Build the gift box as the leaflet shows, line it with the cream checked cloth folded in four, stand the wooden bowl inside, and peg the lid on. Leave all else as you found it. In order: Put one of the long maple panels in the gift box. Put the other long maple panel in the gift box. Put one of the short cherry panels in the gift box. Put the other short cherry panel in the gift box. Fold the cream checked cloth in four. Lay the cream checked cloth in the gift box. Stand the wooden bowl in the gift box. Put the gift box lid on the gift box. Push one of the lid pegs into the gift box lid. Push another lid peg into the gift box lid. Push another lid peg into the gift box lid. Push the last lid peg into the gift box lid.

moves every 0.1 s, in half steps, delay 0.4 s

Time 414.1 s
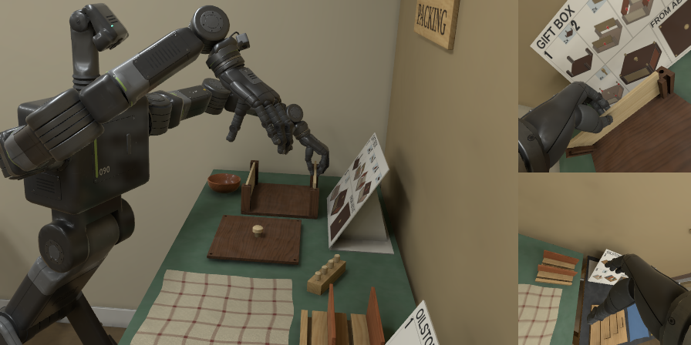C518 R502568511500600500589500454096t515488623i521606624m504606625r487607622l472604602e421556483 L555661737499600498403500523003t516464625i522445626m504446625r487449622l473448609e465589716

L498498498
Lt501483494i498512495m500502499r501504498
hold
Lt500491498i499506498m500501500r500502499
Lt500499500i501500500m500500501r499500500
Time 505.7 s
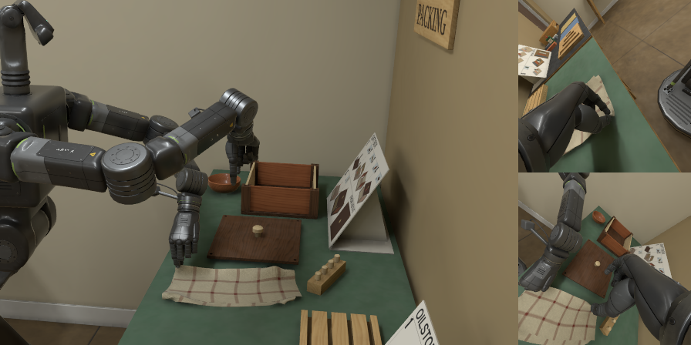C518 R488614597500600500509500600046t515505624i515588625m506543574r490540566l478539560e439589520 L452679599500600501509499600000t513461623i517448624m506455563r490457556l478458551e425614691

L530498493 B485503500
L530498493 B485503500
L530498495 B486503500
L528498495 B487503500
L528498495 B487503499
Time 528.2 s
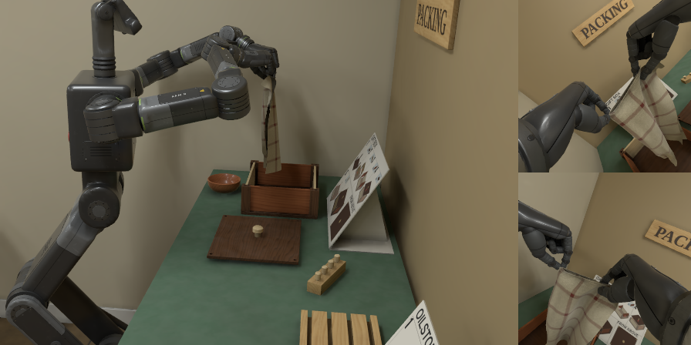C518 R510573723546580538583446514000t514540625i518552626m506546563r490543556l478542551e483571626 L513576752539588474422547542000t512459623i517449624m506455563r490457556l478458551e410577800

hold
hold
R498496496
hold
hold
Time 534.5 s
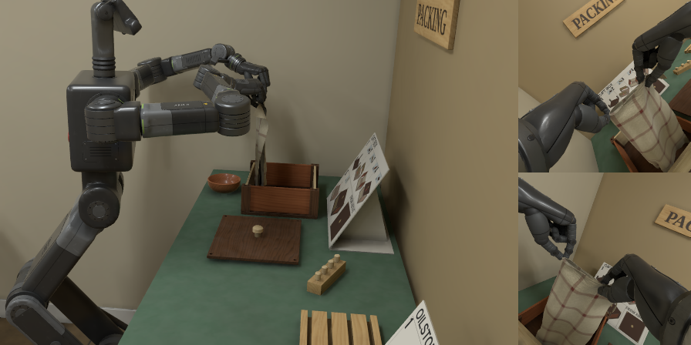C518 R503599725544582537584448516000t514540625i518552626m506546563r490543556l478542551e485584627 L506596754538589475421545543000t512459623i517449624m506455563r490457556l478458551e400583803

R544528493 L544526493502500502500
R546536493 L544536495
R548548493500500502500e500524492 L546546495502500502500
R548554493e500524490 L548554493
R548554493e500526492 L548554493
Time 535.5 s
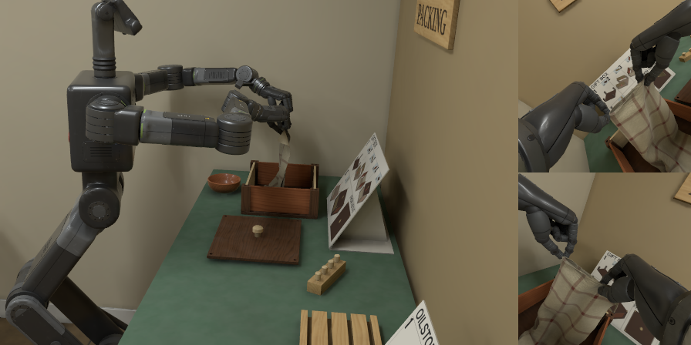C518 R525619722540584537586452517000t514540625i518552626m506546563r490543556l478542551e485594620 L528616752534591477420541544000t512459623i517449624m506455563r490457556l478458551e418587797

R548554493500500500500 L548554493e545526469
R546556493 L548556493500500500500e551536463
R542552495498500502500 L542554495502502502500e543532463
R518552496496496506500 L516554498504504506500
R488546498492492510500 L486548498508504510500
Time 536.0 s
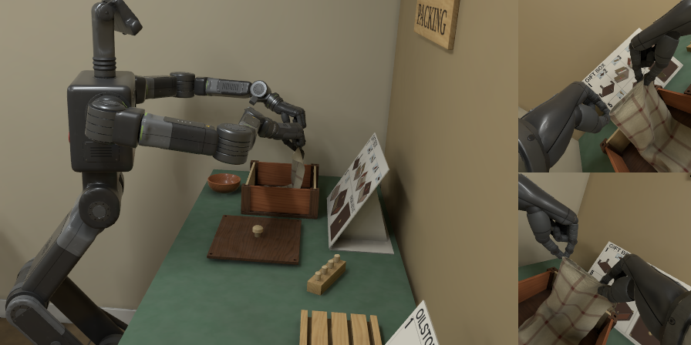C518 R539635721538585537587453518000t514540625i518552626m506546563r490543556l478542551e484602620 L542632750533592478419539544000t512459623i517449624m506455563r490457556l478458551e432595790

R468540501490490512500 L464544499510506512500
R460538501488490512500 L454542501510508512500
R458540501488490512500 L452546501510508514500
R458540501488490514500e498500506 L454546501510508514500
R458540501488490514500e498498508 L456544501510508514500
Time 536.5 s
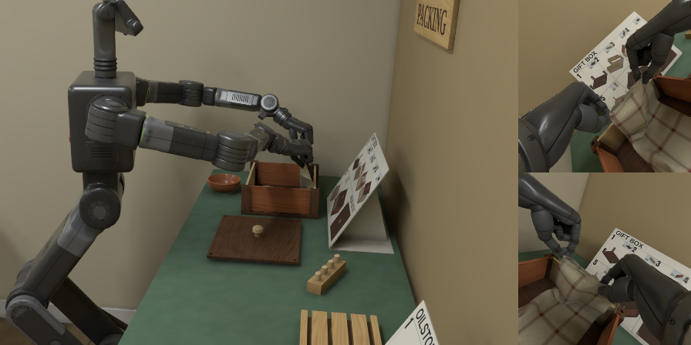C518 R543647721533588535588459523000t514540625i518552626m506546563r490543556l478542551e483606622 L545645750527594480419533548000t512459623i517449624m506455563r490457556l478458551e437600785

R460538503488490514500e498498510 L454544501510508514500
R458540503488488514500 L454544499510508514500
R458538501490488514500 L452544501510508514500
R460538501490490514500 L454542501510508514500
R460540501488490514500 L454544499510508516500t505488496
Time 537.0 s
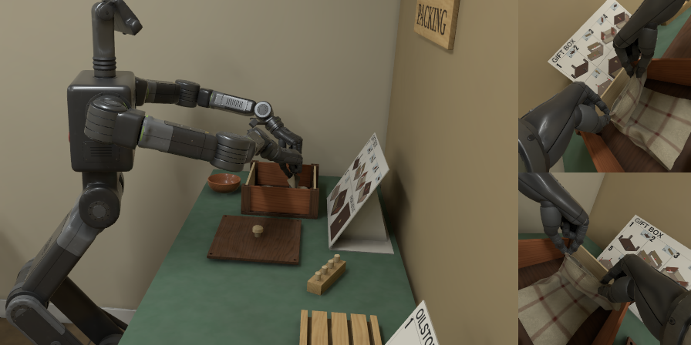C518 R532658722519594528590472534000t514540625i518552626m506546563r490543556l478542551e483607622 L534656751516598487419520556000t512459623i517449624m506455563r490457556l478458551e433600787

R460540503488490514500 L456544499508508514500i501509496
R458538503490488512500 L456544499508508514500e496502502
R468530503492492510500 L464536501508506512500t504501502i499498502m500501511r500503510l501503509
R482514498 L482514498504504506500t504500502
R494502498498498502500 Li500500501
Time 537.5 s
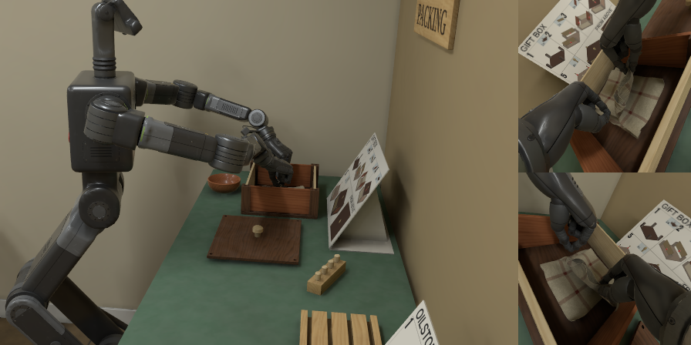C518 R522669722505598520589487544000t513540625i518552626m506546563r490543556l478542551e482609625 L522668752503600496422505562000t511457622i518451623m506455563r490457556l478458551e430602789

Lt504494498i501506498m500500502r500500502l500500501
Lt503495498i501505498m500500497r500500497l500500498
hold
Lt503495499m500500497r500500497l501500497
Lm500500498r500499498l501499498
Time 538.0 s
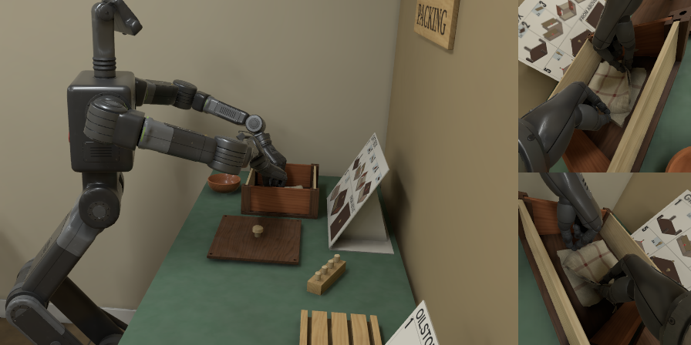C518 R516674723498599515587494549000t513541625i518552626m506546563r490543556l478542551e481611627 L516674753496600499424498565000t512459624i517448626m506456573r490460566l479461559e430602790

R496498498 L498496498t503496499m500500498r500499498
R490504498 L498486498l500499499
R484508500498498502500 L498478498i501503499
R480510500 L498472498
R480510500498498504500 L498472496
R480512500498498504500 L498472498t502497499
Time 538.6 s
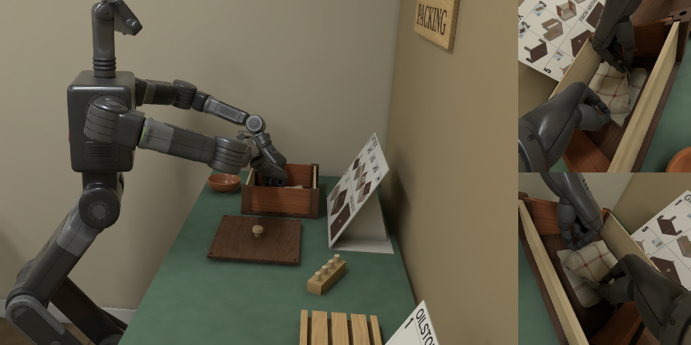C518 R516674723498599515587494549000t513541625i518552626m506546563r490543556l478542551e481611627 L516674753496600499424498565000t512459624i517449625m506456569r490459561l479460556e429602790

R482510500t503517494 L500474498i500503499
Rt503509496i500492496m500499503r500499502l500499501 L498482498t502503500i500497501m500500501r500500501l500501501
Rt502494499i498507499m500498507r500498506l501498505 Lt502512500i499488501m500500504r500501503l500500502
Rt502485500i497515500m500497509r500496507 Lt502516500i498483500m500500506r500501505l500500503
Rt503484501i498516500m500498505r500498507l500499503 Ll500500502
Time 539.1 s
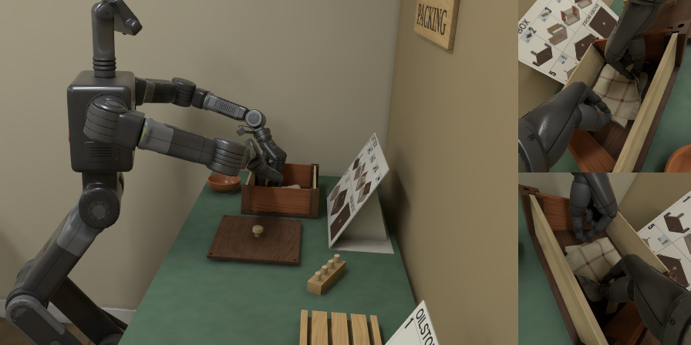C518 R512677724495599514586497551000t513541625i518552626m506546563r490543556l478542551e480612628 L516669753497600499424498565000t513459624i518448625m506456568r490459561l479460555e429600791

Rt501489500m500499503l500500502 Lm500500502l500500502
Rt500496500i500504500m500500502r500500502 Li499497500
R498498498r500501501l500500502 Ll500501501
R498494498i500499500m500501502 L500494496
R496478498t500501500l500500502 L500480496
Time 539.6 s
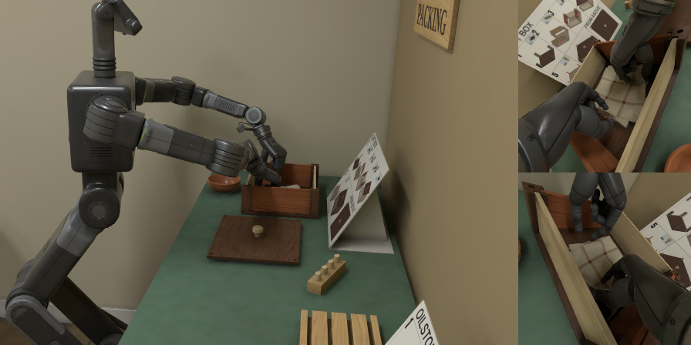C518 R511678724495599513586497551013t515527625i515567626m506542571r490540564l478540556e480613628 L516667753496600499424498565015t515474624i516432626m506456574r490460566l478460558e429599791

R494458498m500501501 L498464498
R494434498 L498454500
R494416498l501499501e514452496 L498450498
R498406500e514444498 L498448496
R498408498e512446498 L498448496
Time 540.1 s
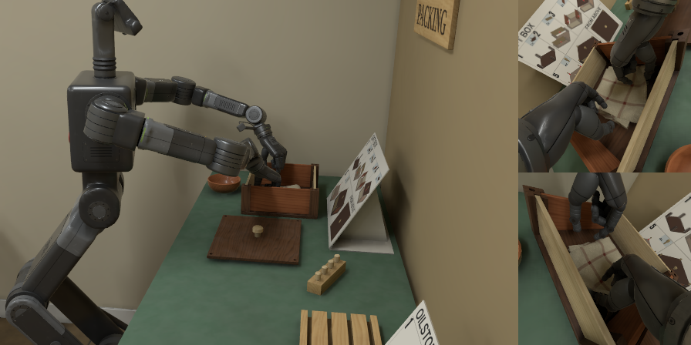C518 R511676724495599513586497551016t515525624i515569626m506543574r490541566l478540559e480612628 L516665753496600499424498565017t515475624i515431626m506456574r490460566l478461559e429599791

R498420498 L498456498
R498436498 L498464498
R498464498 L498478498
hold
hold
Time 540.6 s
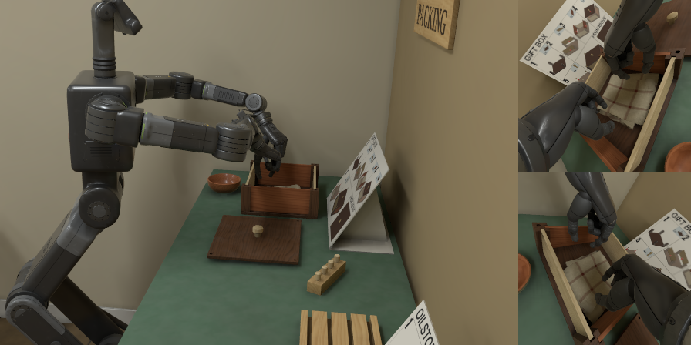C518 R510655724495599513586497551016t515525624i515569626m506543574r490541566l479539560e484601626 L516653753497600499424498565017t515475624i515431626m506456574r490460566l478461559e427594792

hold
Lt500499500
hold
R498496498 Lt500504501i500493501m500500505
Lt500516503i502484502m499497522
Lt500528501i505472500m498475543
Lt500530498i505474498m499447543
Lt500522496i506480496m501448525
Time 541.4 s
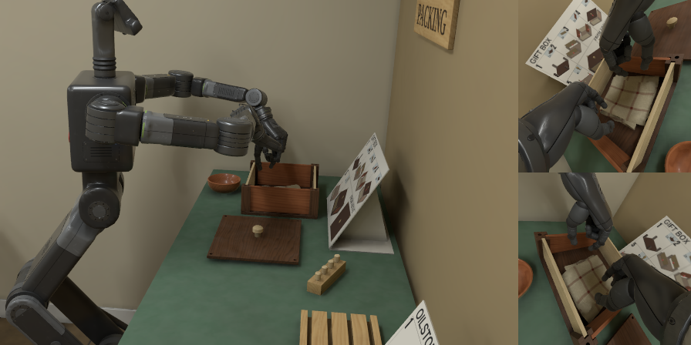C518 R510649724495599513586497551016t515525624i515569626m506543574r490541566l479539560e484597625 L516650753496600499424498565017t515475624i515431626m506456574r490460566l478461559e427592793

hold
Li503496499m501483500
hold
hold
R482486488 L476496505498500498500t500491502i500507502m500504500
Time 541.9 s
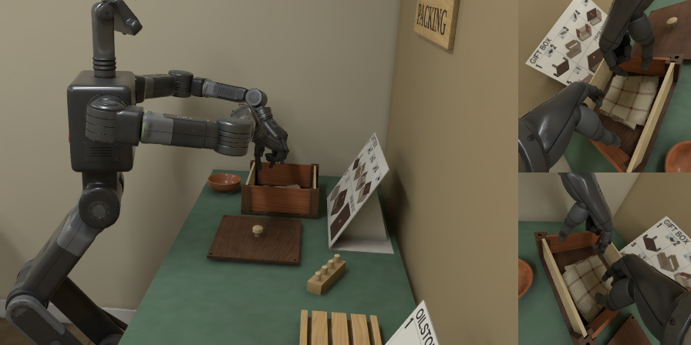C518 R510649724495599513586497551016t515525624i515569626m506543574r490541566l479539560e484597625 L516650753496600499424498565089t515508624i521398625m505411625r490460566l478461559e427592793

R461472477 L450496513496498494500t500486502i500512502m500510500e447494527
R437456465 L419496524496498490500t500483501i500512501m500512500
R423448458e507470466 L401496526494498488500t500488500i500510499m500512500
R415444454e507466464 L391502531492496488500t500489500i500509499m500512500
R413442452 L389508533492496488500t500488500i500511500m500512500
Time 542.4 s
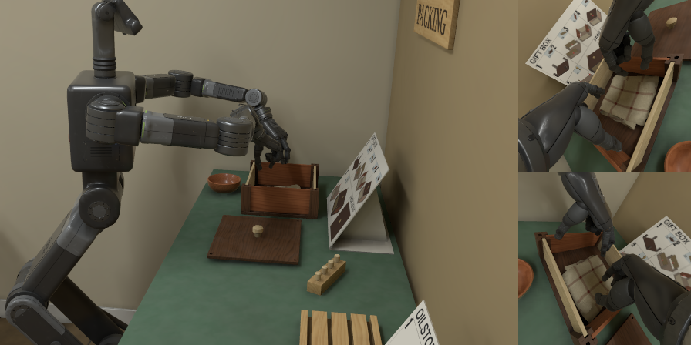C518 R508648723495599513586497551016t515525624i515569626m506543574r490541566l479539560e485596623 L513650754497600498424499565095t515508624i524398625m506397625r490460566l478461559e422592795

R413442452 L391516531492498488500t500485500i500513500m500512500
R415442452 L393524530492498488500i500512500m500512500
R415442450e500460488 L395536530492496488500t500501500i500501500m500501500l501500500
R413440450 L397546530492496488500t501497499i500502500m500503499r500500499
R413440452 L403550528492498488500t501500500i500502500m500503500r500499500
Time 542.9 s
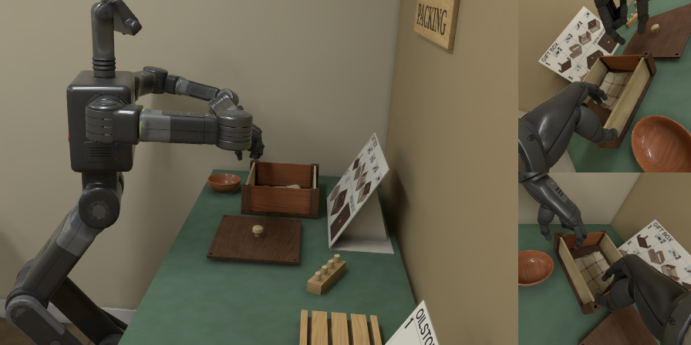C518 R488635714496599514586497551016t515525624i515569626m506543574r490541566l479539560e486589615 L489651762508599493423511563055t515486625i524416625m506417625r490460566l478461559e392591804

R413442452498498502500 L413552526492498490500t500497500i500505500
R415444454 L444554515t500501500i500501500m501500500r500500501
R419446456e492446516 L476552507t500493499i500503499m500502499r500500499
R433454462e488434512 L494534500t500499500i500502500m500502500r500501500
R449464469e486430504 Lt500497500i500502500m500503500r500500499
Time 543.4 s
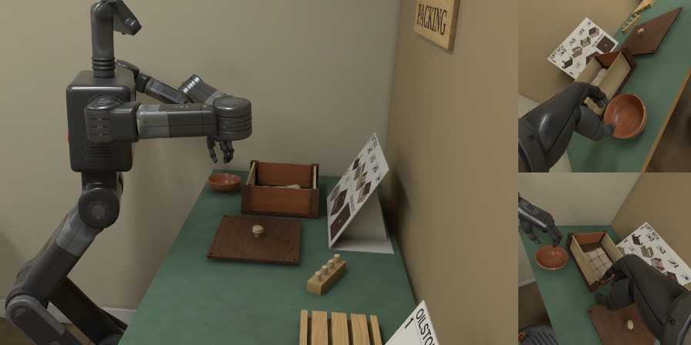C518 R467621702496599514586496551016t515525624i515569626m506543574r490541566l479539560e486579613 L464661770519597485423524559039t515479624i524425625m506426625r490460566l479461559e368586802

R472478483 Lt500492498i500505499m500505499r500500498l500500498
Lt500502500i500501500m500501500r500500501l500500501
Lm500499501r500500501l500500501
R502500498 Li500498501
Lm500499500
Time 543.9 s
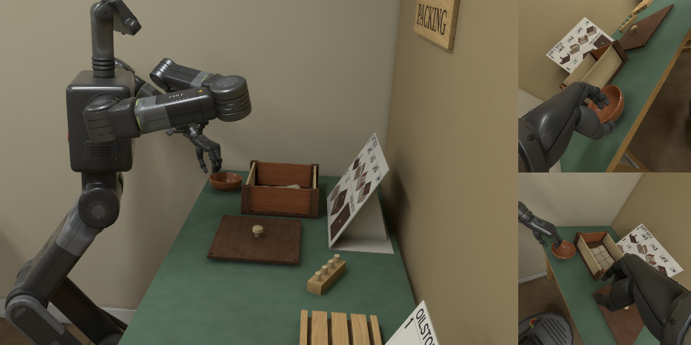C518 R450610693495599513586497551016t515525624i515569626m506543574r490541566l479539560e483566614 L458670772520597484423526559032t515476624i524429625m506429625r490460565l479461559e368586802

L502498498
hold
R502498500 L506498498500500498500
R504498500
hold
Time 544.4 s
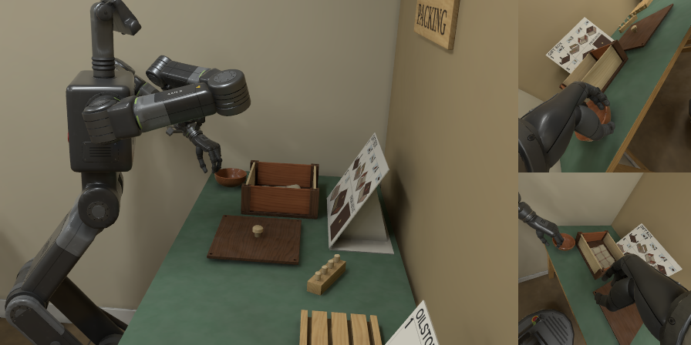C518 R449609693495599513586498552016t515525624i515569626m506543574r490541566l479539560e483566614 L458670772520597484423526559034t515478624i524429625m506429625r490460566l479461560e368586802

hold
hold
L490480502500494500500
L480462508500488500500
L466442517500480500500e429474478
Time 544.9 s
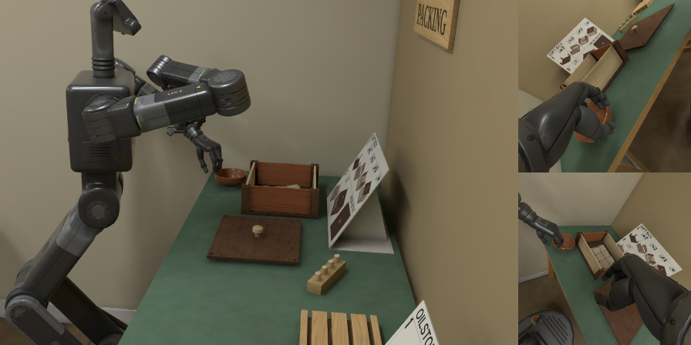C518 R450609693495599513586498552016t515525624i515569626m506543574r490541566l479539560e483566614 L459670772521596484424526559034t515478624i524429625m506429625r490460566l479461560e369587802

L460430519500474502500e419468470
L461424523500466500500e419454464
L471432525500462500500e441444467
L492470518500468500500e480458484
L516504510500476502500e518478506
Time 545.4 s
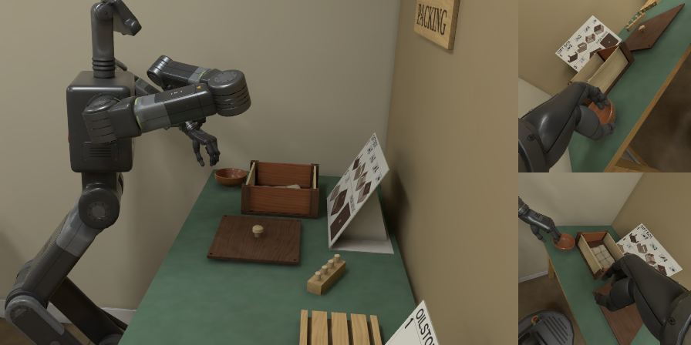C518 R450609693495599513586498552016t515525624i515569626m506543574r490541566l479539560e483566614 L453660775522597487417526549034t515478624i524429625m506429625r490460566l479461560e357582799

L530526505500482502500e538492517
L532528505502484500500
R502500498 L530528501502484500500
L528528499500486500500
L526530495500488500500
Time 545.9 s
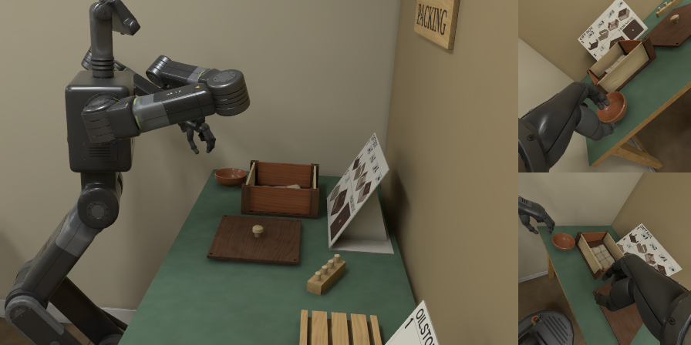C518 R449609693495599513586498552016t515525624i515569626m506543574r490541566l479539560e483566614 L451654779525597492407526528034t515478624i524429625m506429625r490460566l479461560e351573795

L524532497500490500500
L522534497500490500500
L516540498500492500500
L508542500
L502528498
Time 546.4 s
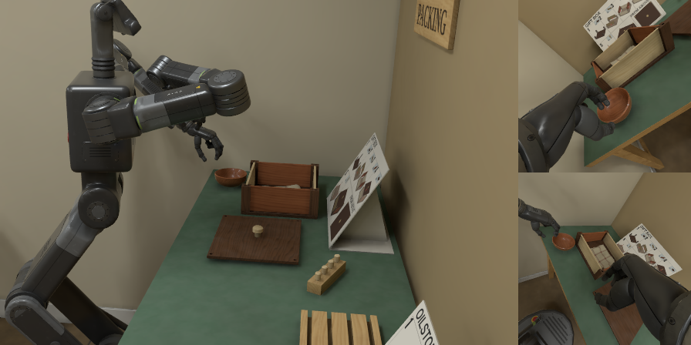C518 R450609693495599513586498552016t515525624i515569626m506543574r490541566l479539560e483566614 L459662780525597496405526516034t515478624i524429625m506429625r490460566l479461560e369569800

hold
hold
hold
hold
L506514498
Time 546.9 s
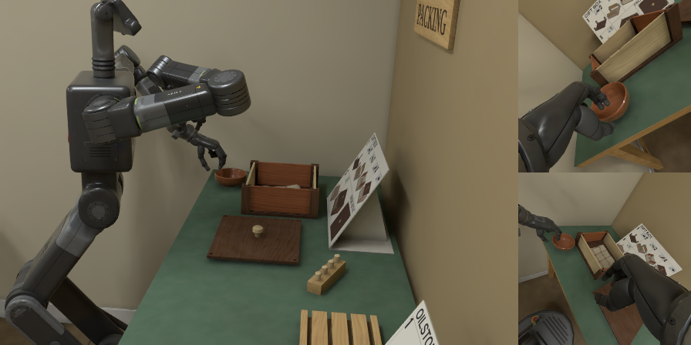C518 R450609694495599513586498552016t515525624i515569626m506543574r490541566l479539560e483566614 L461670780526597496404526512034t515478624i524429625m506429625r490460566l479461560e374575802

L510530500
L510540498
L510538498
L508522496
L504508498
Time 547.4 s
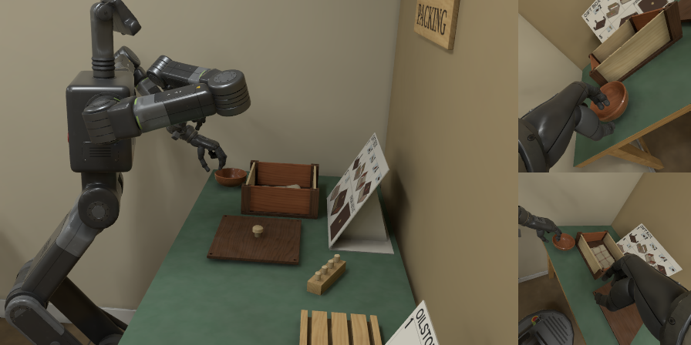C518 R449609693495599513586498552016t515525624i515569626m506543574r490541566l479539560e483566614 L462673780525597496404526512034t515478624i524429625m506429625r490460566l479461560e374578803

hold
Lt500498500i500503500m500502500
Lt500496500i500505500m500505500
Lt500496500i500505500
Lt500496500i500506500m500505500
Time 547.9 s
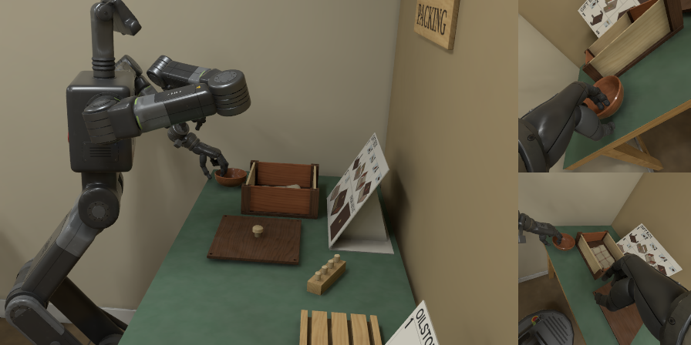C518 R450609693495599513586498552016t515525624i515569626m506543574r490541566l479539560e483566614 L463678780525597497404526512034t515478624i524429625m506429625r490460566l479461560e375584803

Lt500497500i500506500m500505500
Lt500497500i500506500m500505500
Lt500497500i500506500m500505500
Lt500496500i500506500m500505500
Li500506500m500505500
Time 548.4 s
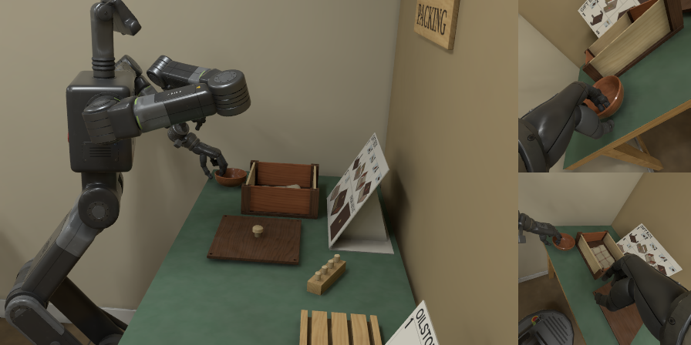C518 R450609693495599513586498552016t515525624i515569626m506543574r490541566l479539560e483566614 L463678780525597497404526512022t515473624i524437626m506436625r490460566l479461560e375584803

Lt500496500i500506500m500505500
Lt500496500i500501499m500505500
Lt500496500m500505500
Lt499496500m500504500
Lt499496500m500501500
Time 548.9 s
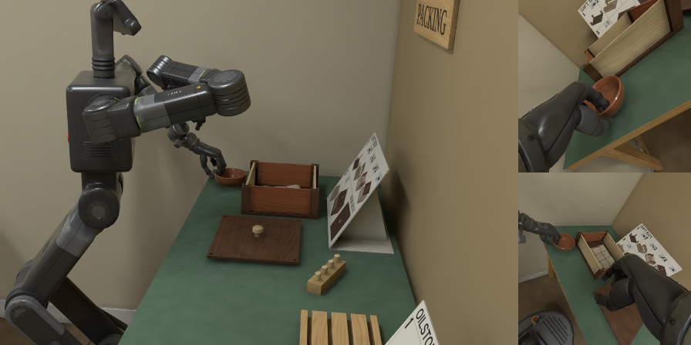C518 R450609693495599513586498552016t515525624i515569626m506543574r490541566l479539560e483566614 L463678780526597497404526512010t515469624i524445626m506443625r490460566l479461560e375584803

Lt500496499i499501500m500502499
Lt501489496i499505498m499506496r500500498l500500498
Lt502482493i498509497m499510494r500500497
Lt502481492i498509496m499511494l501500497
Li498509497r500500497
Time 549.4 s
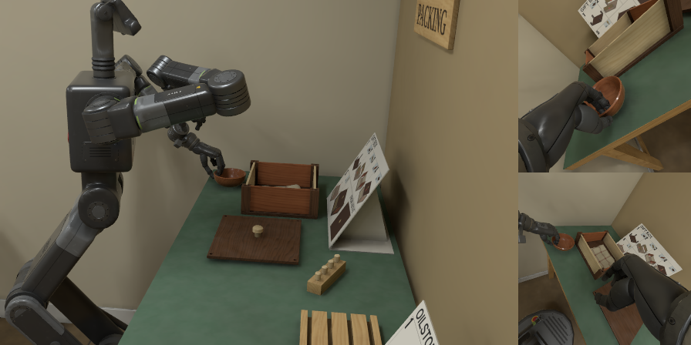C518 R449609693495599513586498552016t515525624i515569626m506543574r490541566l479539560e483566614 L463678780525597497404526512003t515464625i524445625m506447626r490460566l479461560e375584803

Lr500500497l501499497
Lr500500497
Lr500500497l500500498
Lr500500497l500500498
hold
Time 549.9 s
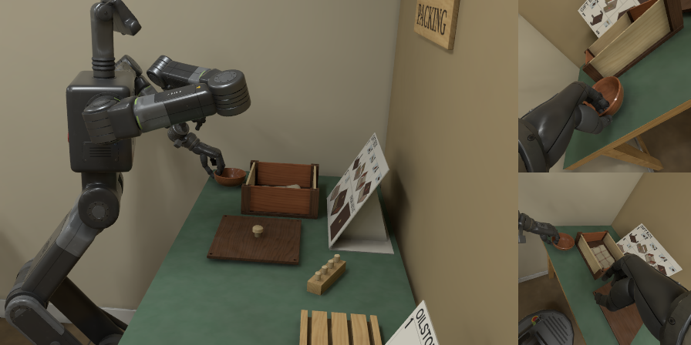C518 R450609693495599513586498552016t515525624i515569626m506543574r490541566l479539560e483566614 L463678780525597497404526512000t515462623i523447625m506448625r491460562l479461556e375584803

L500484498
L500462496r499499498l500499498
L502438496
L502422498
L502416496500506500500r500498499l500499499
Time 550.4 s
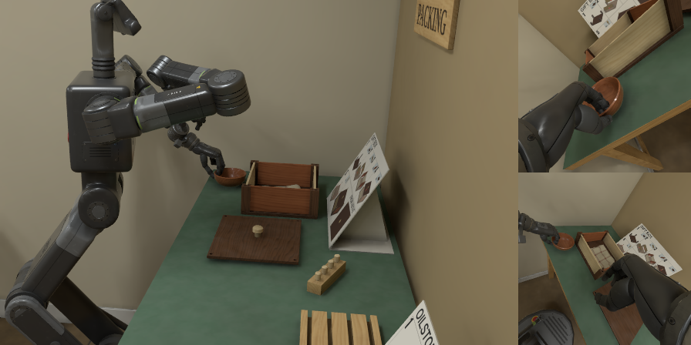C518 R450609693495599513586498552016t515525624i515569626m506543574r490541566l479539560e483566614 L463678780525597496404526512000t515462623i523447625m506448625r491460558l479460553e375584803

L504418496500516500500
L504424498500524500500
L516430494500530500500
L541440477500540500500e494540508
L571458458500546500500
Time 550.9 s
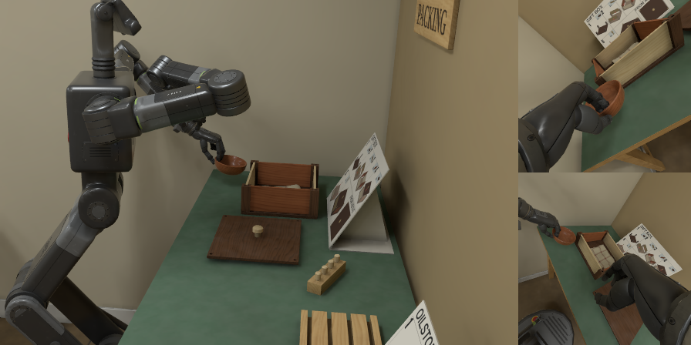C518 R450609693495599513586498552016t515525624i515569626m506543574r490541566l479539560e483566614 L463662780525597496405526515000t516462623i523447625m506448625r490458556l478459551e374570801

L595476448500548500500
L605494446500546500500t501483493i498510495r500499500
L607498446500544500500
L605498444500542500500
L603498442500544500500
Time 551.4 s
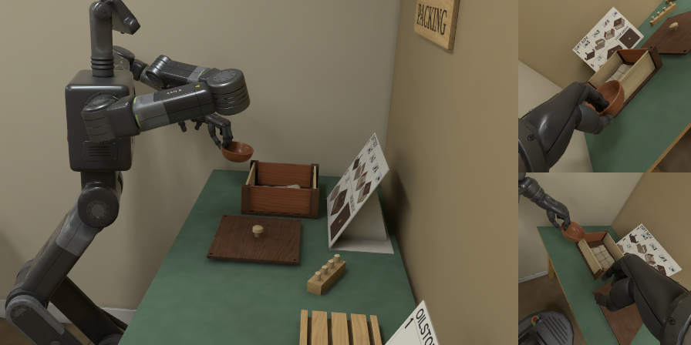C518 R449609693495599513586497552016t515525624i515569626m506543574r490541566l479539560e483565614 L472647775523597489414526544000t516462623i523447625m506448625r490458556l478458551e370574802

L605498438500546498500
L603500440500544498500
L597508442500542500500
L583528450500538500500
L559552463500528500500
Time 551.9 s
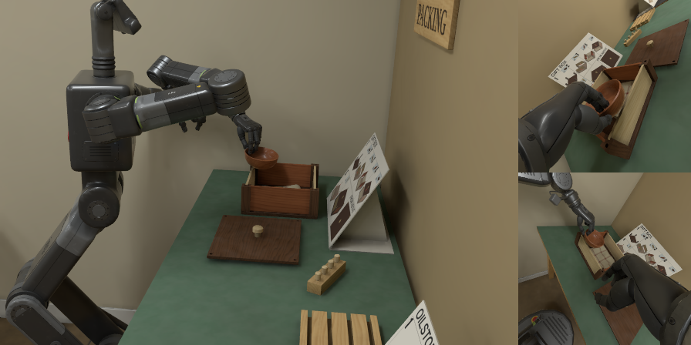C518 R450609693495599513586498552016t515525624i515569626m506543574r490541566l479539560e483565614 L501647759516597480440526576000t516462623i523447625m506448625r490457556l478458551e405614796

L532576481
L508582494
L498574498
L498552500500500498500
hold
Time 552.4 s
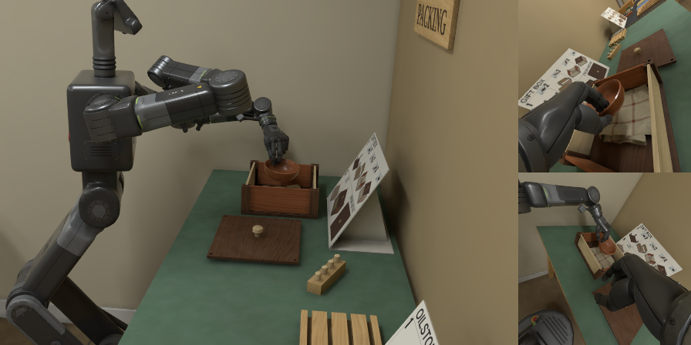C518 R450609693495599513586498552016t515525624i515569626m506543574r490541566l479539560e483565615 L519655748509597476463526589000t516462623i523447625m506448625r490457556l478458551e431619782

L500506498
hold
hold
hold
hold
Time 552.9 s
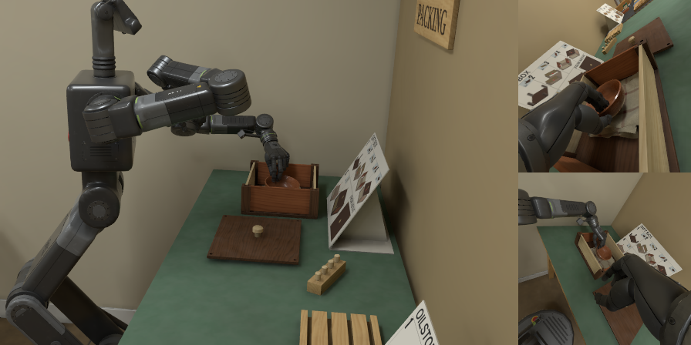C518 R450609693495599513586498552016t515525624i515569626m506543574r490541566l479539560e483565615 L519669748510597476463526589000t516462623i523447625m506448625r490457556l478458551e433625777

L496496498
L494496498
hold
hold
hold
hold
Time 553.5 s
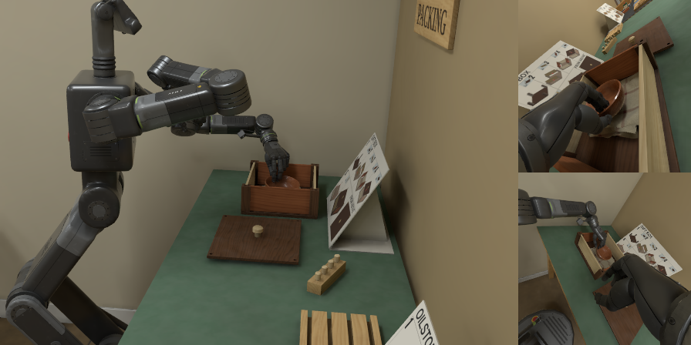C518 R450609693495599513586498552016t515525624i515569626m506543574r490541566l479539560e483565615 L519669748510597476463526589000t516462623i523447625m506448625r490457556l478458551e433625777

L500502498
L500506498
L500510498
L498510498
L498510498
L500508500
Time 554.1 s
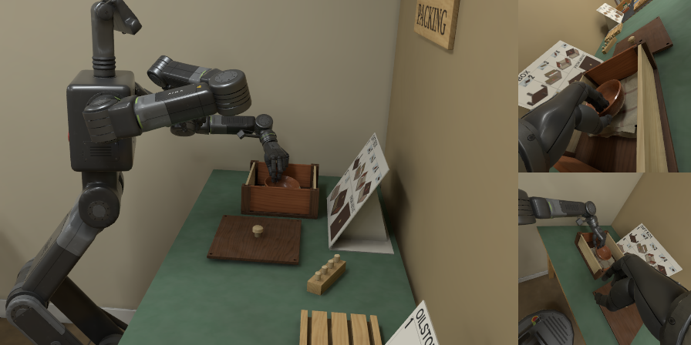C518 R450609693495599513586498552016t515525624i515569626m506543574r490541566l479539560e483565615 L519670748510597476463526589000t516462623i523447625m506448625r490457556l478458551e432625777

L500508498
L500508498
L498508498
L498504498502500500500
hold
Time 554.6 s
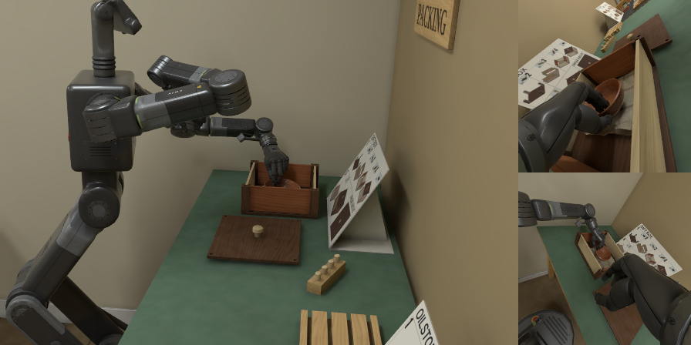C518 R450609693495599513586498552016t515525624i515569626m506543574r490541566l479539560e483565615 L519673749510597476463526589000t516462623i523447624m506448625r490457556l478458551e433626776

hold
hold
Lt500490497i499506498m500506497
Lt500498500i500501500m500501500
Lt500501500i500499500m500499500
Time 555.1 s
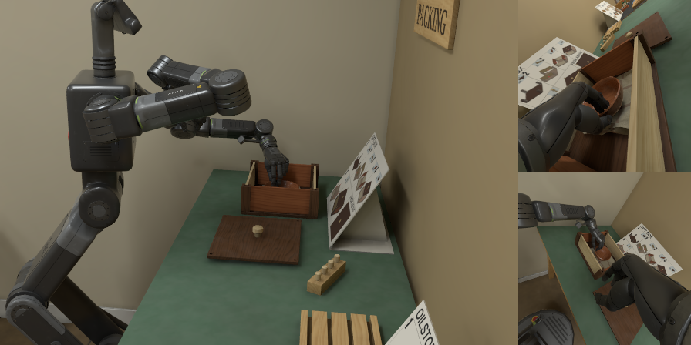C518 R450609693495599513586498552016t515525624i515569626m506543574r490541566l479539560e483565615 L519675749510597476463526589000t515462623i523447624m506448625r490457556l478458551e433627775

Lt500501500i500498500m500498500
Lt500501499i500498499m500498499
Lt500502500i500497500m500497500
Lt500507500i500492500m500490500r500502502l500501502
Lt500508500i500492501m500490500r500503504l500501503
Lt500505500i500493501m500492500r500502506l501502506
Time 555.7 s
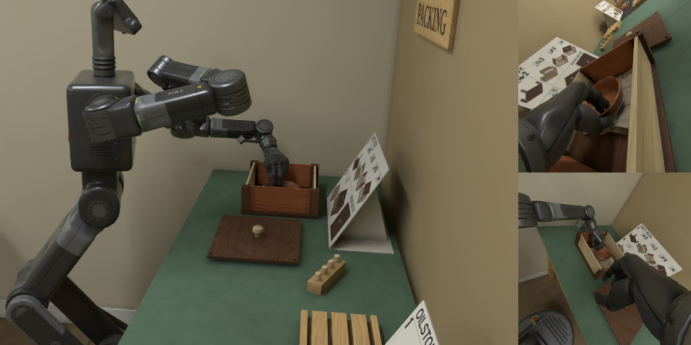C518 R450609693495599513586498552016t515525624i515569626m506543574r490541566l479539560e483565615 L519675749510597477463525589004t515465624i523445625m506446625r490457556l478458551e433627775

Lt500501501l500500504
L498490498r500500503l500500502
L498468500r500500502l500500502
L498442502t500504500i500495500m500496500r500500502
L498414502502500500500t500510500i500490500m500490500r500500502e497468528
